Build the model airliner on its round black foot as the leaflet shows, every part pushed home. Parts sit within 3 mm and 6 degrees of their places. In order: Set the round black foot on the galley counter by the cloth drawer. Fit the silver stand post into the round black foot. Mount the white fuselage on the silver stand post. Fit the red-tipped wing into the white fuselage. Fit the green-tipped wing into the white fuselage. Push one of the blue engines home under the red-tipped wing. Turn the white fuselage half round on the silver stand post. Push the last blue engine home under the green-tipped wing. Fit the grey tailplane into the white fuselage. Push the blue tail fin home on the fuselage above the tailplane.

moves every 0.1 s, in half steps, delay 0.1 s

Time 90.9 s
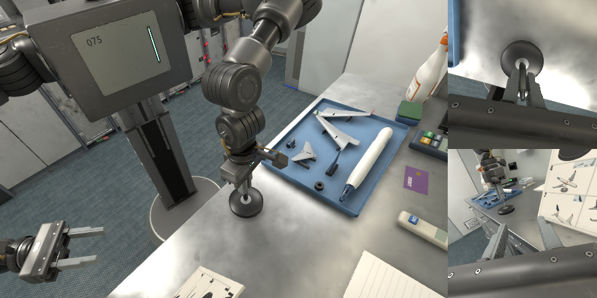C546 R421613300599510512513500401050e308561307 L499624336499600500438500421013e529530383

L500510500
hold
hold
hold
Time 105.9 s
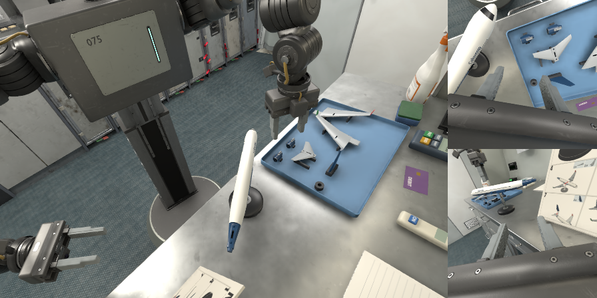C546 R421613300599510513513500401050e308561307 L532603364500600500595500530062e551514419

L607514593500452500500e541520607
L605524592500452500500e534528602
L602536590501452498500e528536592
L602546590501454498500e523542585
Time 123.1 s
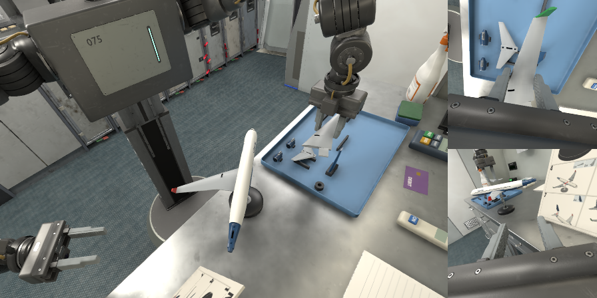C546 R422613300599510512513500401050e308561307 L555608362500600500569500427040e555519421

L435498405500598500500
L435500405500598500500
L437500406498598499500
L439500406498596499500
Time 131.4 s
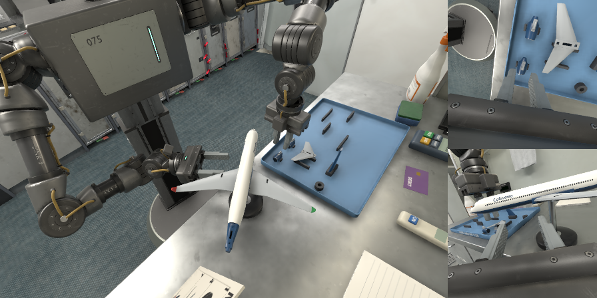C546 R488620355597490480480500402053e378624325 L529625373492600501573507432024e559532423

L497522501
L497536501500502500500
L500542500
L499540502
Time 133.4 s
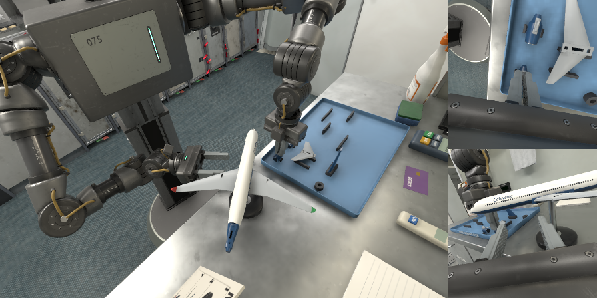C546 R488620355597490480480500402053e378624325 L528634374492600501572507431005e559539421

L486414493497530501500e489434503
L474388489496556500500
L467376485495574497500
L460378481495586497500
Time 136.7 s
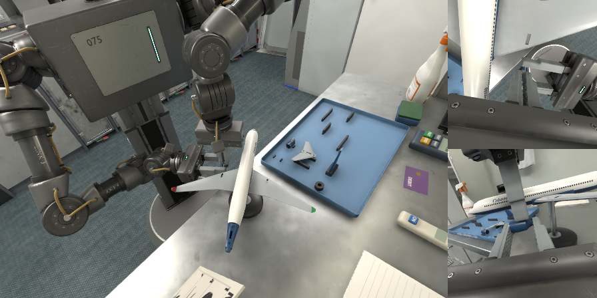C546 R489620355597490478478500403035e379625326 L487617354500600500402500521005e529518388

hold
L500500500500500500513
hold
hold
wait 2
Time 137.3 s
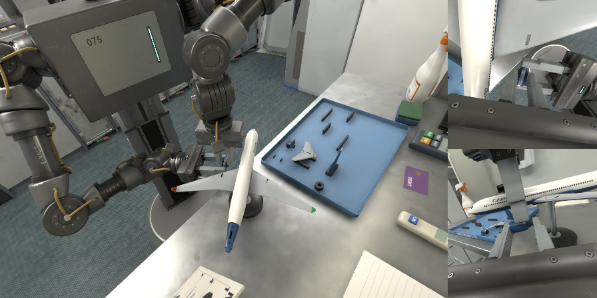C546 R489620355597490478478500403035e379625326 L487617354500600500402500522018e529518387

hold
L499496502
L500488500
L499476497
L500462496
R498498490501500498500 L498460483500500500482
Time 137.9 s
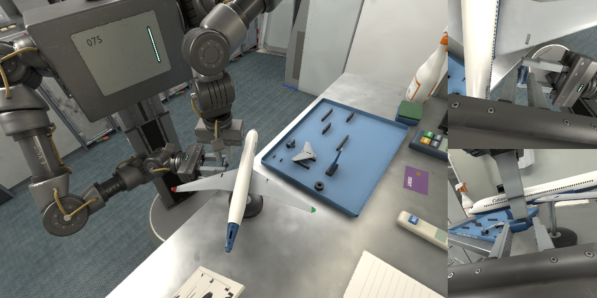C546 R489620355597490478478500403035e379625326 L487615354500600500402500522018e529516388

R496500469499500497500 L496470460
R494500447e486472463 L492484442500502500500
R493502435499502497500e483468459 L492492435
R493502440500502496500 L493496444
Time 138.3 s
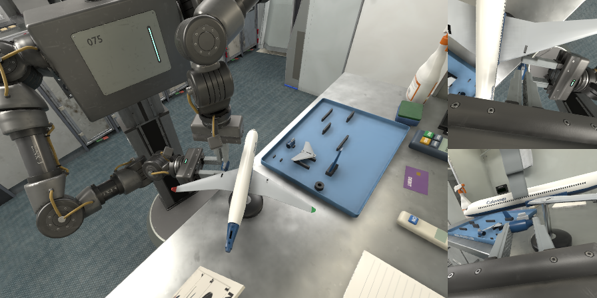C546 R488620350597488478478500403035e377623323 L486609348500600500402500522000e526513387

R495502454 L497498462
R496500473 L500498482
R499498488
L500500500
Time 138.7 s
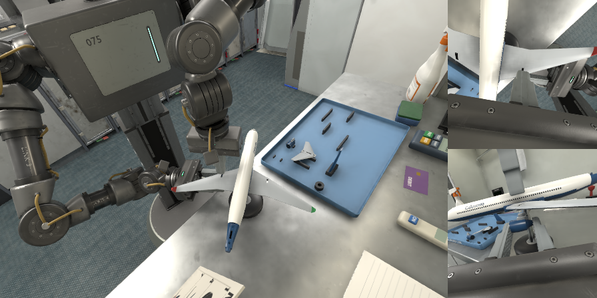C546 R487620340596486477477500403035e374619318 L485609339500600500403500522000e521514383

hold
hold
R499500502499500497500 L498504499
R499498502497502496500 L500506500
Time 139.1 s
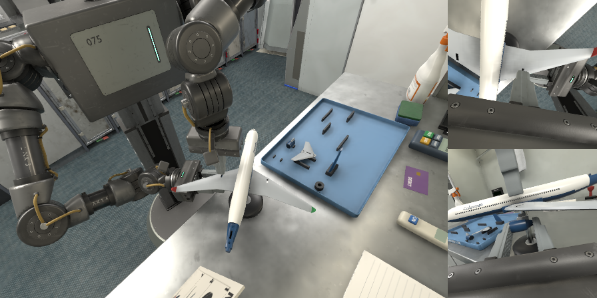C546 R487620340596486477477500403035e374618318 L485609339500600500403500522000e521514383

L500510500501500498500
R500494500 L500508500
R500494500 L500510500
R500492500 L500508500
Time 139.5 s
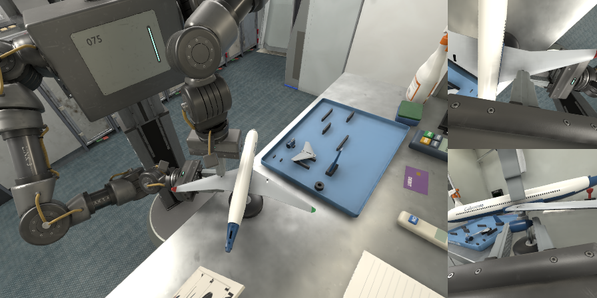C546 R487620340596485476476500403035e374619318 L485610339500600500403500523000e521515382

R500492500 L500508500
R500490500 L500508500
hold
R500494500
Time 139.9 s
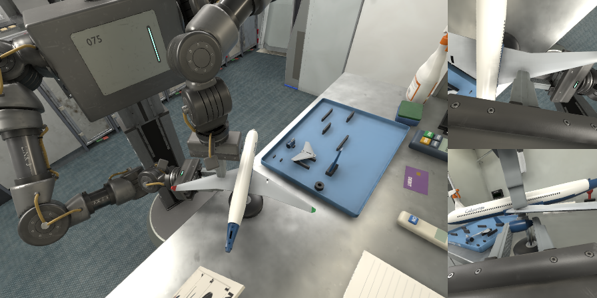C546 R487619340596485476476500403035e374619318 L485612339500600500403500522000e521516382

hold
hold
R500498500 L499498502
R500502500 L499490502
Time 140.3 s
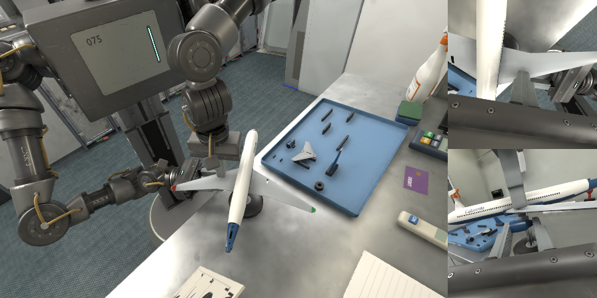C546 R487619340596485476476500403035e374619318 L485612339500600500403500522000e521516382

R500508500 L499484502
R499510502 L500482500
R499510502 L500488500
hold
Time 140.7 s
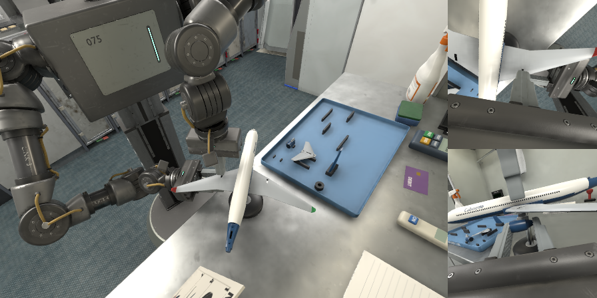C546 R487620340596484476476500403035e374619318 L485609339500600500403500522000e521514383

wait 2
R500500500
hold
R500498500499498497500 L500504500
L500508500
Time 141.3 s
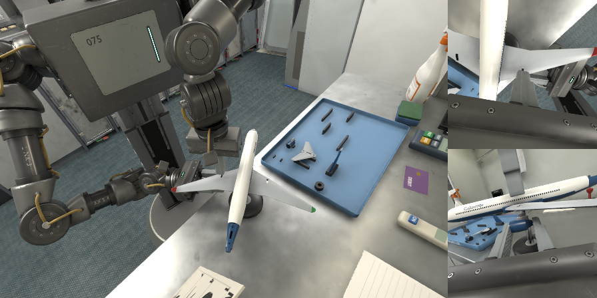C546 R487620340596485476476500403035e374619319 L485609339500600500403500522000e521514383

R501498498 L500510500
R501496498 L500508500
R500494500 L500508500
R499492502 L500508500
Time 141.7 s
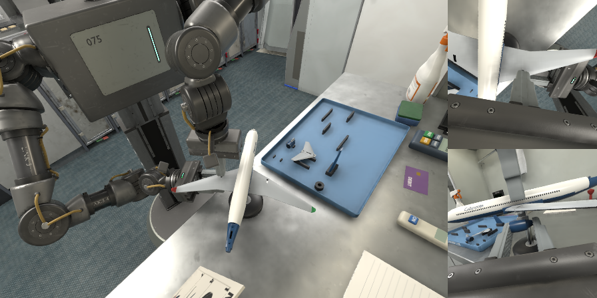C546 R487620340596483477477500403035e374619318 L485610339500600500403500522000e521515382

R500490500 L500510500
R500492500
L500504500
R500494500 Le497496501
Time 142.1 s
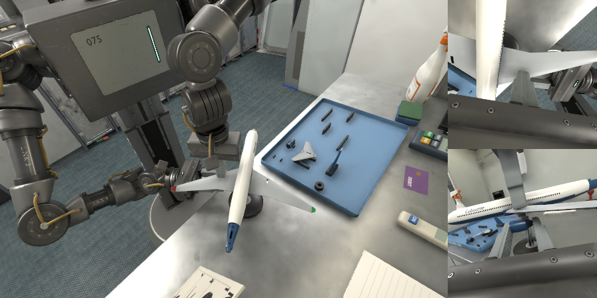C546 R487619340596484477477500403035e374619318 L485612339500600500403500522000e521516382

hold
hold
hold
R500500500 L500498500
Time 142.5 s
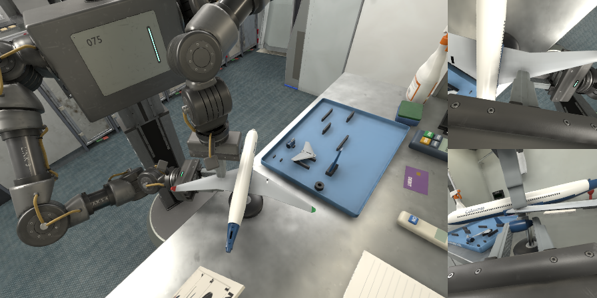C546 R487619340596484477477500403035e374619318 L485612339500600500403500522000e520515382

R500504500 L500490500
R500508500 L500484500
R499510502 L499482502
R499508502 L499488502
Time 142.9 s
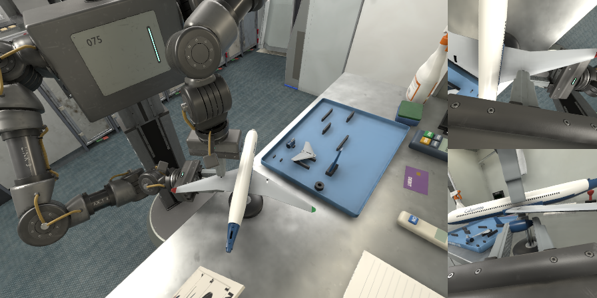C546 R487619340596483477477500403035e374619318 L485610339500600500403500522000e520514382

hold
hold
hold
R500500500500498500500 L500502500
L500506500
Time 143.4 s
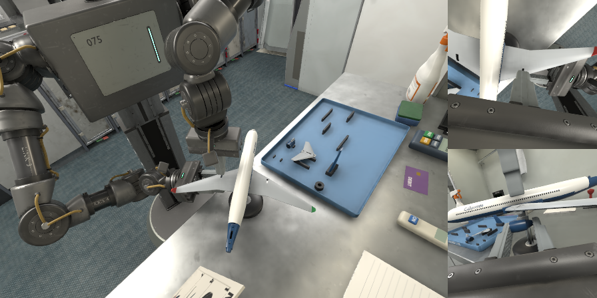C546 R487620340596483477477500403035e374619318 L485609339500600500403500522000e520513383

L500508500
R498498499 L500510500500498500500
R498494499 L500510500
R500492500 L500510500
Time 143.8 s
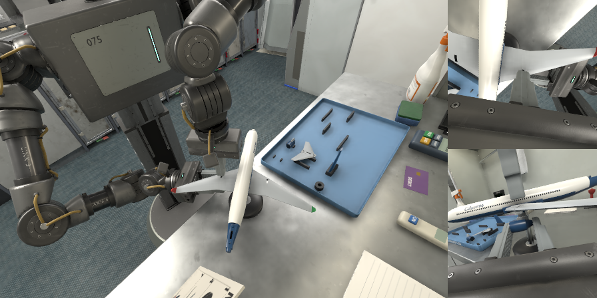C546 R487620340596483478478500403035e374619318 L485610339500600500402500522000e520514383

R502490501 L500508500
R500490500 L500508500
hold
R500494500500500500500
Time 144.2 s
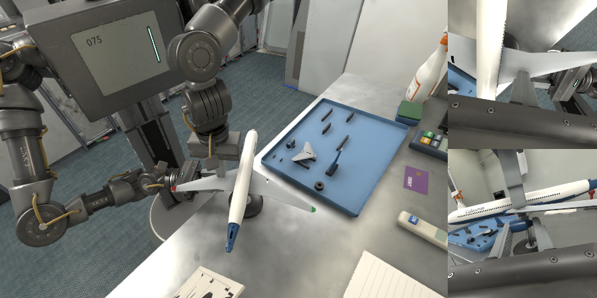C546 R487619340596484478478500403035e374619317 L485612339500600500402500522000e520515382

hold
hold
hold
R500500500 L500498500
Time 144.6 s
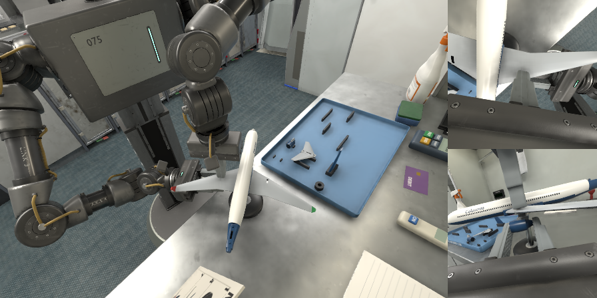C546 R487619340596485478478500403035e374618317 L485612339500600500402500522000e520515382

R500504500 L500490500
R499508502e504498500 L499484502
R499510502 L499482502
R499508502 L499488502
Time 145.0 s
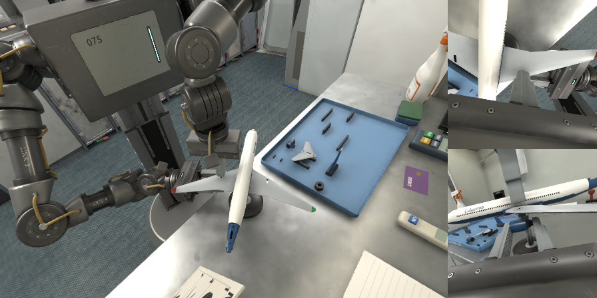C546 R487619340596483478478500403035e374618317 L485610339500600500402500522000e520514382

hold
hold
hold
R500500500 L500502500
L500506500
